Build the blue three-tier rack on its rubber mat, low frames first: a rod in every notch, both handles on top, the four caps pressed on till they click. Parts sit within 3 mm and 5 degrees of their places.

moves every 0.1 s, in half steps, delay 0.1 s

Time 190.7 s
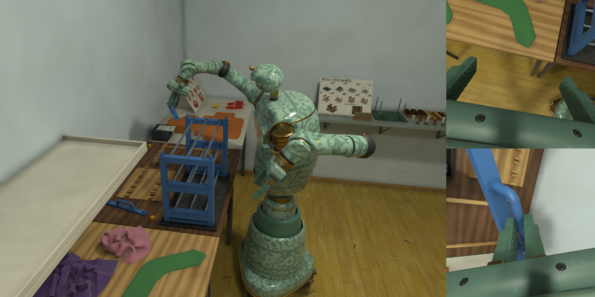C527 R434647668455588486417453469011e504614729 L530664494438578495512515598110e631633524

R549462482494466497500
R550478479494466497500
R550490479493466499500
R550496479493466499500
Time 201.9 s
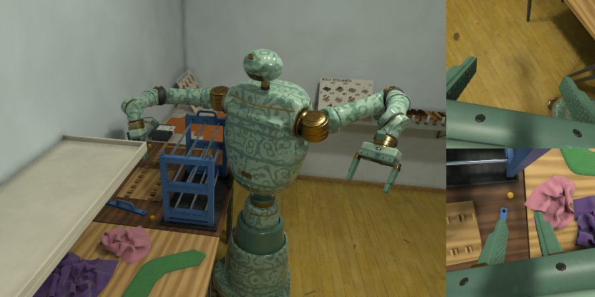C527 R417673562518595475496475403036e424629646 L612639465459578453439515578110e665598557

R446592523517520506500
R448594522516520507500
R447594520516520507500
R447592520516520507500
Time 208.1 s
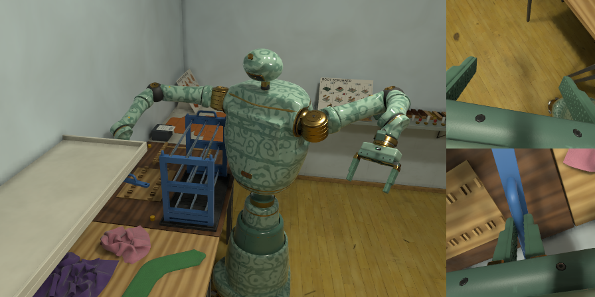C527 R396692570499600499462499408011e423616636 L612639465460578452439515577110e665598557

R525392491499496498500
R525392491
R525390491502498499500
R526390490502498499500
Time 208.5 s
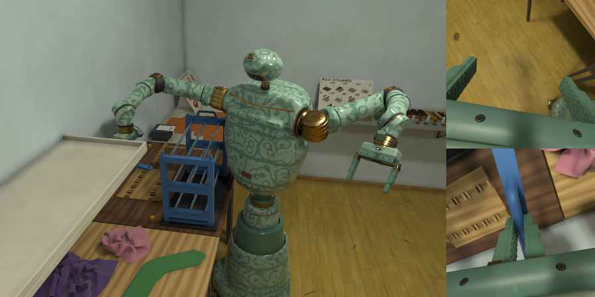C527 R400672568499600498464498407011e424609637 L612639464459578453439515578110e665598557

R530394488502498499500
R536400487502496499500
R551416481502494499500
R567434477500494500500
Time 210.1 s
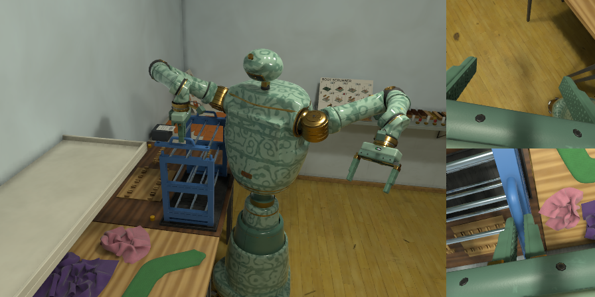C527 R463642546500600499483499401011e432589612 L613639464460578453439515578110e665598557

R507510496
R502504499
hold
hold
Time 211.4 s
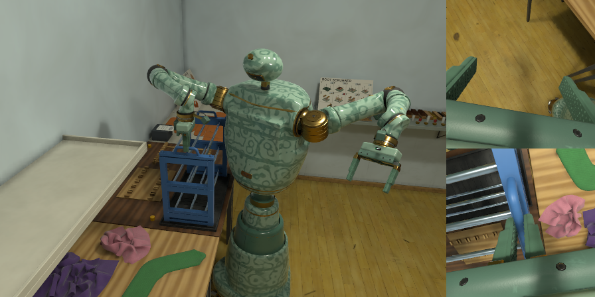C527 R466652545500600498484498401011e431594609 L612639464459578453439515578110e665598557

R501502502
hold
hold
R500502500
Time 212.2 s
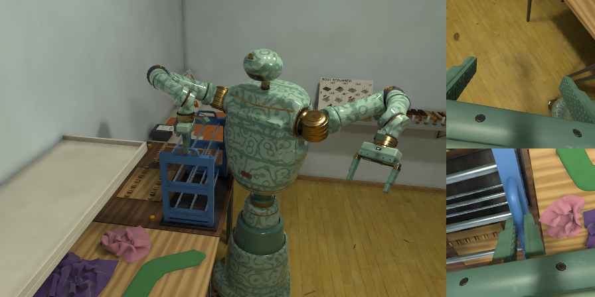C527 R466652545500600498484498401013e430594609 L613639465459578453439515578110e665598557

hold
hold
hold
R501490502
R498476501
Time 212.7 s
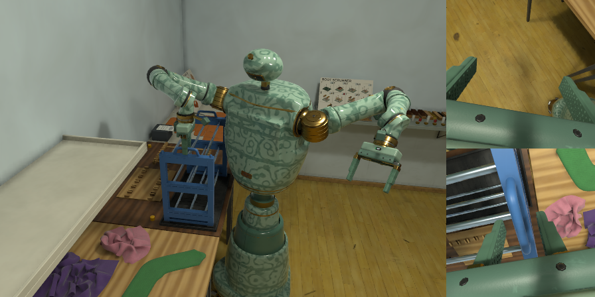C527 R466652545500600498484498401042e430594609 L613639464459578453439515578110e665598557

R493460504499502498500
R487450510499506498500
R472446520498512497500
R458450532497520495500
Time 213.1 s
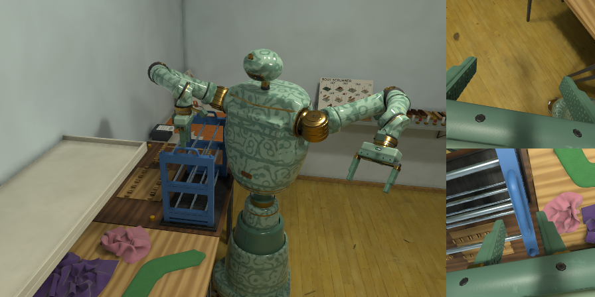C527 R464643547501600497481497402042e431591612 L613639464459578453439515578110e665598557

R444466543494526494500
R431486549493530492500
R428510551494532490500
R430528550496532489500
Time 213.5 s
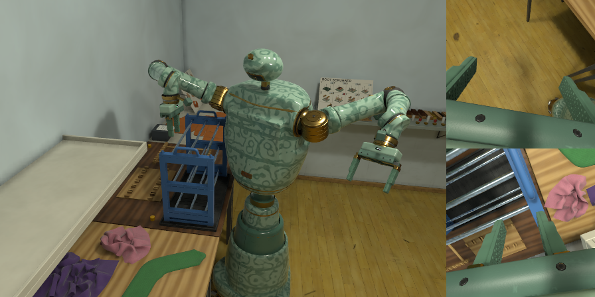C527 R451638556506600492462495408042e429592627 L613639464459578453439515578110e665598557

R436550549497530490500
R438566546495528491500
R442576544497528490500
R445580542498526492500
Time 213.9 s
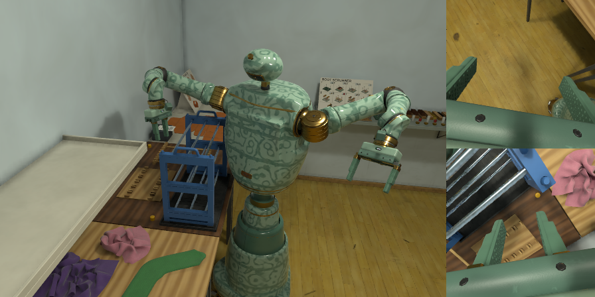C527 R437650566512598487442496419042e426604643 L613639464459578453439515578110e665598557

R450584537498522492500
R456586531498520492500
R464592522499516494500
R473594508498512497500e501526506
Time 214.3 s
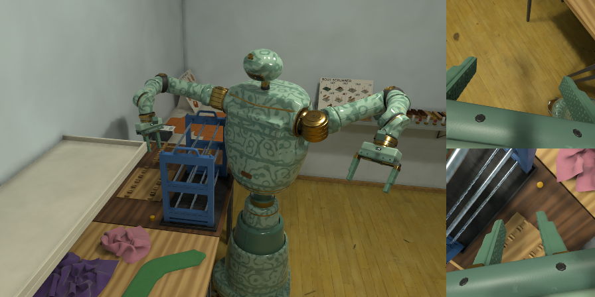C527 R427668573516597483429499429042e427615654 L612639465459578453439515578110e665598557

R484598493e493518488
R491602480500502500500
R495602471
R494600464
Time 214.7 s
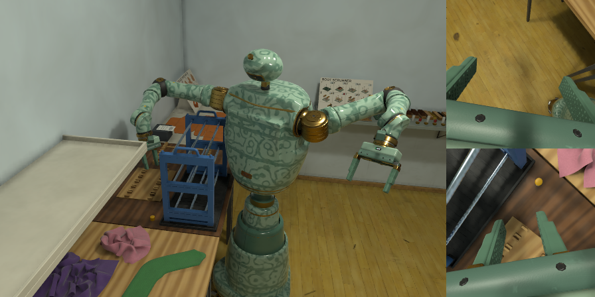C527 R423690571517597483426501432042e426620652 L613639465459578453439515578110e665598557

R495602462
R496600463
R496602463
R495600462
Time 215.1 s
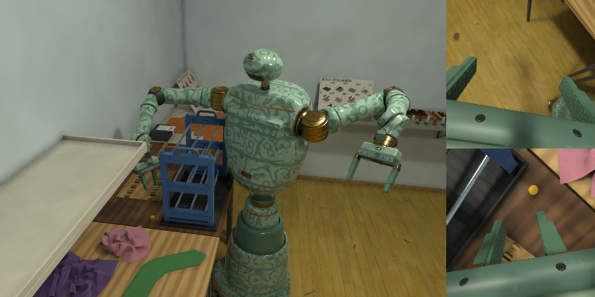C527 R422712564517597483427501432042e423627640 L612639464460578453439515578110e665598557

R497590465
R497578470e503538448
R498558476
R497536483
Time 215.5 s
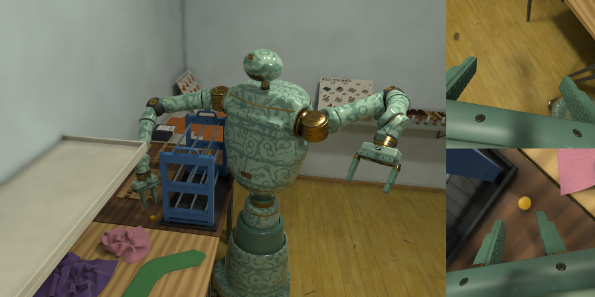C527 R421731558517597483426501432042e423637628 L612639464460578453439515578110e665598557

R500518491
hold
hold
R501504497
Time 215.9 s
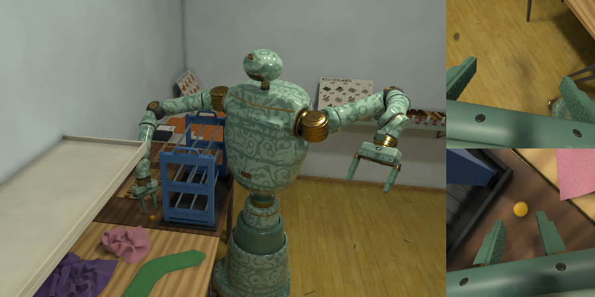C527 R421734556516597483426500432042e423640624 L612639465460578452439515578110e665599557

R503512496
R505524493498500501500
R505530493
R506534494
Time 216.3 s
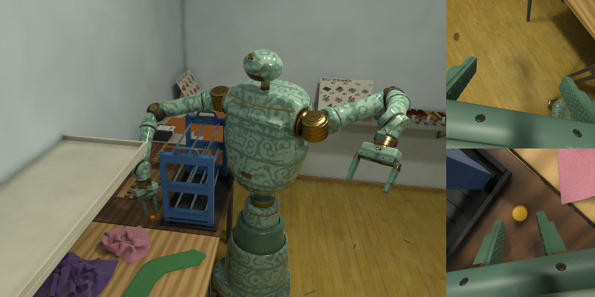C527 R421738555516597482427499432042e424642623 L613639464460578453439515578110e665599557

R506532494
R505526497
R504516495
R502508499
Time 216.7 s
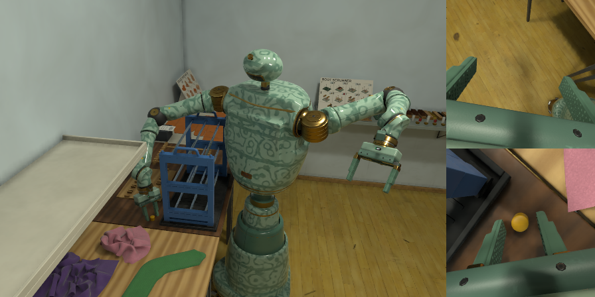C527 R422744554516597482426499432042e425646620 L612639464460578453439515578110e665599557

hold
hold
hold
R500498500500500500460
R500498500500500500460
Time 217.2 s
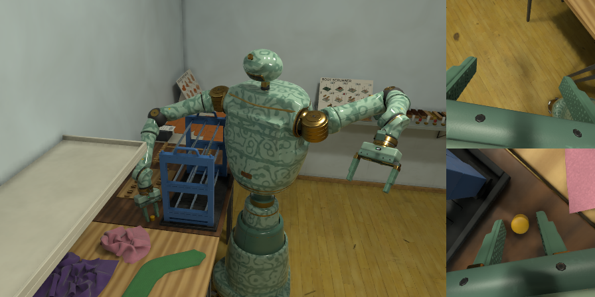C527 R422745554516597482426499432042e425647619 L612639464460578453439515578110e665599557

R500498500500500500470
hold
R501494502
R500482504
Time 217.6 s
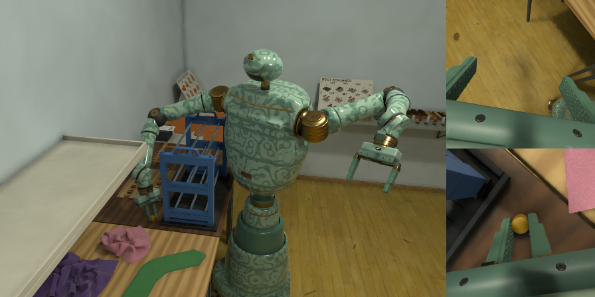C527 R423744554516597482426499432021e425646619 L612639464460578453439515578110e665599557

R501462511
R503440519
R503420526
R504404532
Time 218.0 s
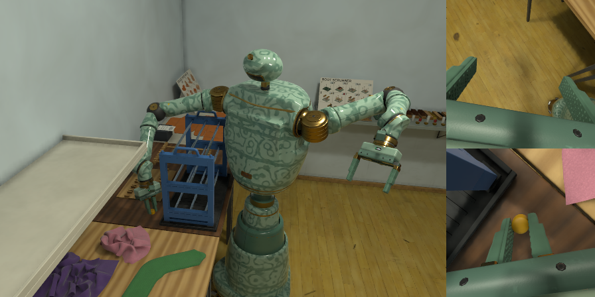C527 R423735557515597481426499432021e423641624 L612639464460578453439515578110e665599557

R506398536
R509396536
R507394537
R507392537e509450557
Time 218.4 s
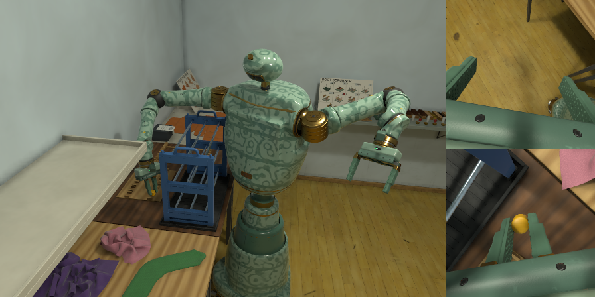C527 R424713564515597481426498432021e422630637 L612639464459578453439515578110e665599557

R508396535
R508394530
R513394523
R518394513502502499500
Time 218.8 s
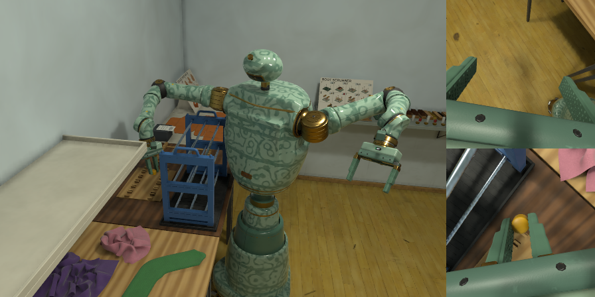C527 R426690571515597481426498432021e425621650 L612639464459578453439515578110e665599557

R525396500502504499500
R533394489502506499500
R539398480502506499500
R545398478502506499500
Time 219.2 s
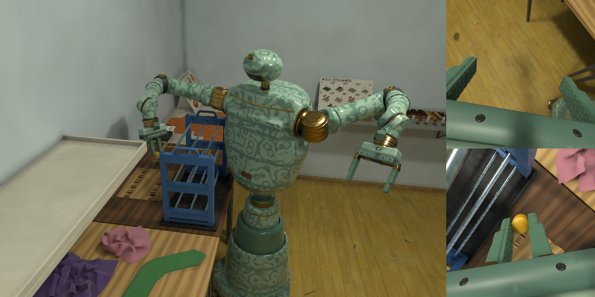C527 R433666570515597481424499435021e426614653 L612639465460578452439515577110e665599557

R550404475502508499500e499454469
R557412471501510497500e499452466
R566422466499512498500e501452461
R575436463500512500500
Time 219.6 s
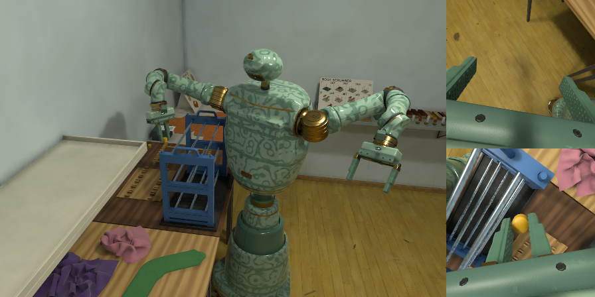C527 R443648565514597480420499440021e426607648 L613639465460578452439515577110e665598557

R584450458500514500500
R589464455499514498500
R594480455499514498500
R597494453499516498500
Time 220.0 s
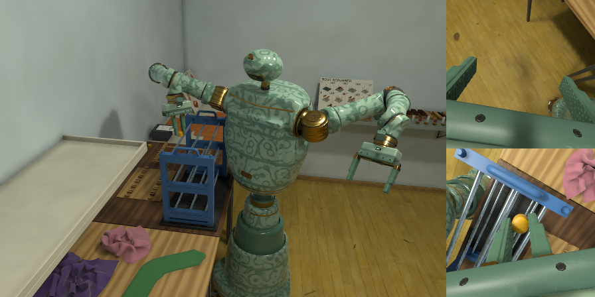C527 R461639556512597479414500449021e427598635 L613639464460578452439515577110e665598557

R596506451499516498500
R593518453499516498500
R582526459497514499500e522484419
R568532467497510499500e520492432
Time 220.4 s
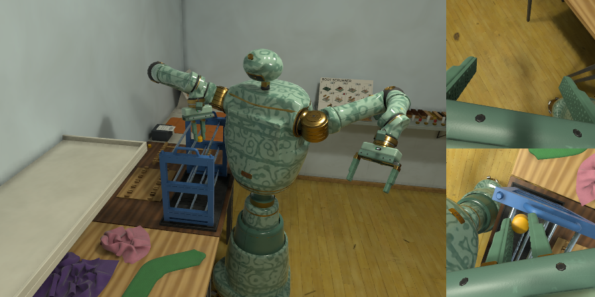C527 R482641546509597479409500460021e430592616 L613639464460578452439515577110e665598557

R546532477496506497500e513504449
R527530487498504497500
R510520494499502498500
hold
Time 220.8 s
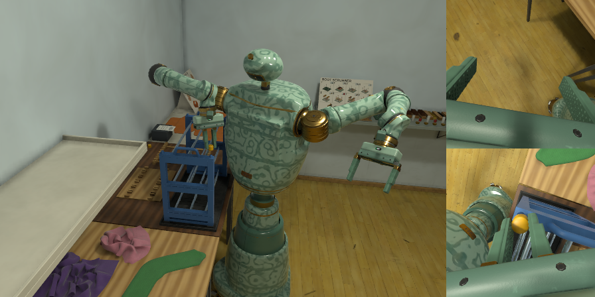C527 R491648541509597477407500464021e433592604 L613639464460578453439515577110e665598557

hold
hold
R500504500
R498508501
R499514503
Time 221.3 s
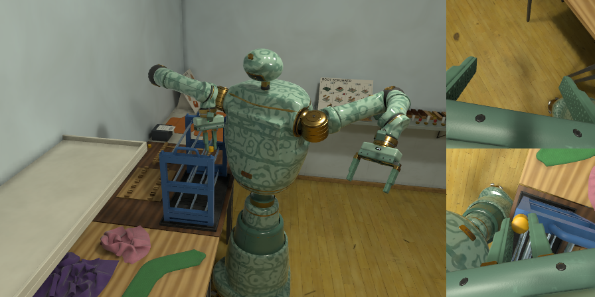C527 R491648541509597477407500464021e433592604 L613639464459578453439515578110e665598557

R501520502
R501524502
R501526502
R501524502
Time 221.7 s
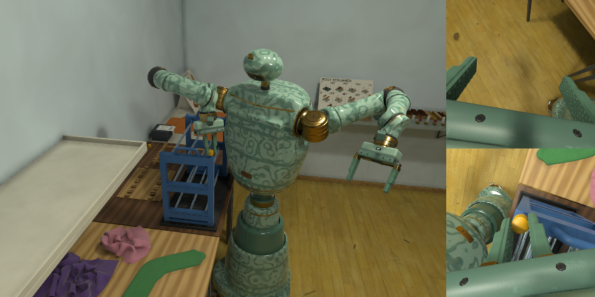C527 R491653542509597477407500464021e433594603 L613639464459578453439515578110e665598557

R500518500
R500512500
R500510500
hold
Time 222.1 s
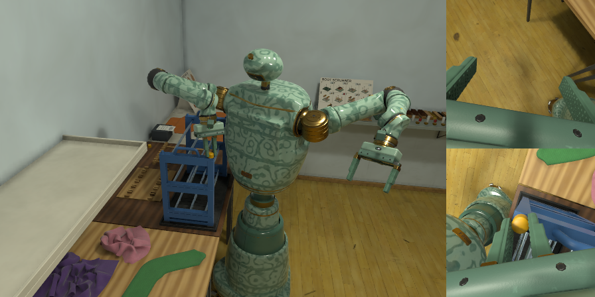C527 R491655542509597477407500464021e432596602 L613639465459578452439515577110e665598557

hold
R500506500
R500502500
hold
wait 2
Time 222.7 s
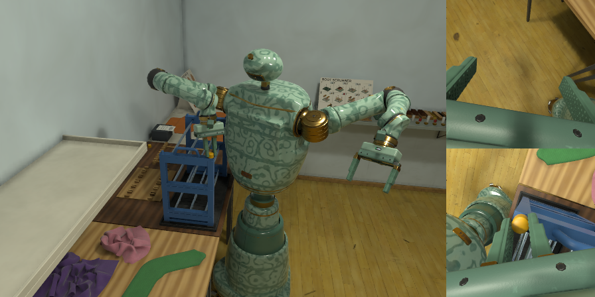C527 R491655541509597477407500464021e432596602 L612639464459578453439515578110e665598557

R500498500
R500496500
R500492500
R501490502
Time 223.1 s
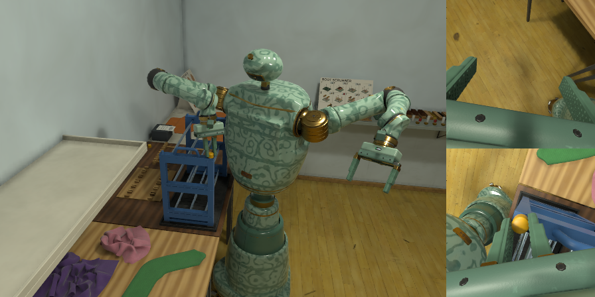C527 R491655541509597477407500464021e432596602 L612639464460578453439515578110e665598557

R501492502
hold
hold
R501504502
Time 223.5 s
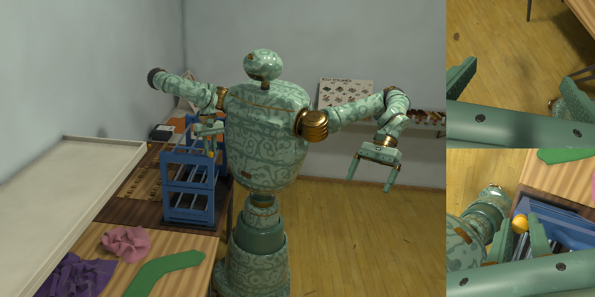C527 R490654542509597477407500464021e432595603 L612639464460578453439515578110e665598557

R501508502
R501506502
hold
hold
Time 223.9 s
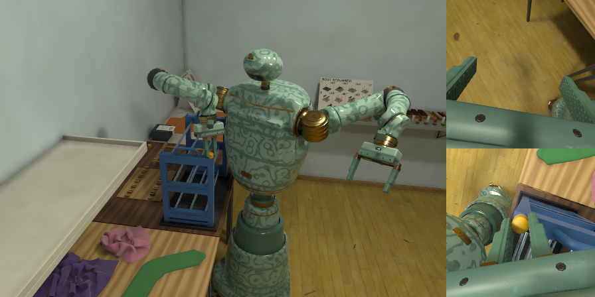C527 R491655542509597477407500464021e432596602 L613639465460578452439515578110e665598557

hold
hold
R500502500500500500521
hold
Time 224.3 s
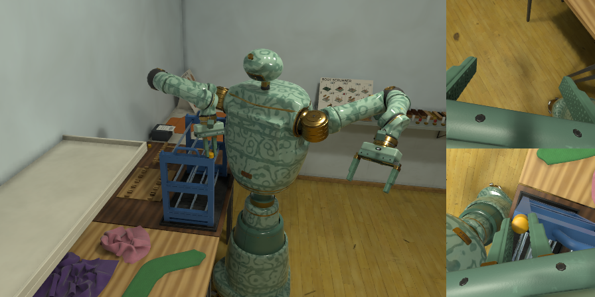C527 R491655542509597477407500464023e432596602 L613639464459578453439515578110e665598557

hold
hold
R500498500
R499490503
R497480504
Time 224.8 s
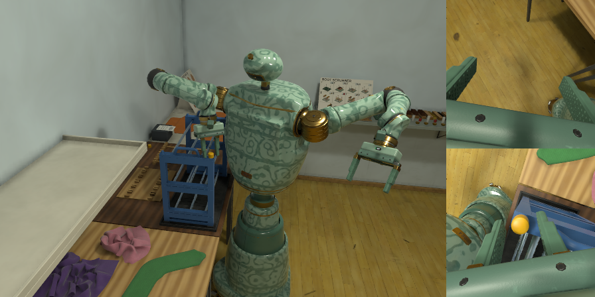C527 R491656542509597477407500464042e432596602 L613639464459578453439515578110e665598557

R497466504
R498454505
R500446504
R499448503
